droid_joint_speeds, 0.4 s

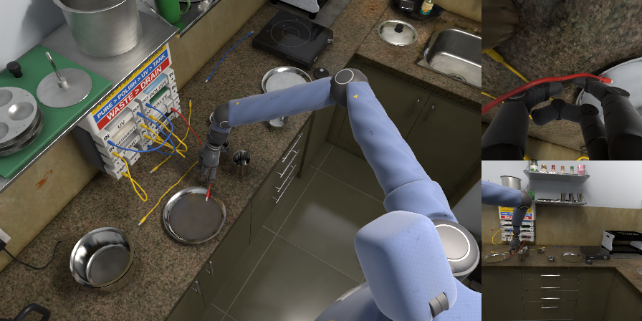R joints 86 35 -114 81 -46 6 -13, 902 -185 46, 13 28 -95, -87 49 2, 0, tips 0 -10 169, 15 28 178, -15 -25 119. Torso joints 858. Base. Camera 128 312 1502, 41 -37 -83, -67 -74 0

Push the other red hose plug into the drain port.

[0.03, 0.05, 0.01, 0.06, -0.03, -0.01, 0.01, 1.00, 0.000, 0.000, 0.000, 0.000, 0.000, 0.000, 0.000, 0.000, 0.000, 0.002, 0.000, 0.000, 0.000]
